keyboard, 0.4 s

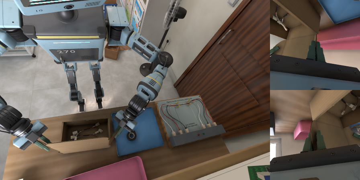R -266 707 83, 60 70 -38, 55 -1 84, 11. L 36 715 148, -42 69 -58, 81 -1 -59, 2. Base. Camera 860, 16 84 51, 98 -19 0

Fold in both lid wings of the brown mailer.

R> d19 w16 e27 x1 L> a21 f1 w9 i1 q22 x2
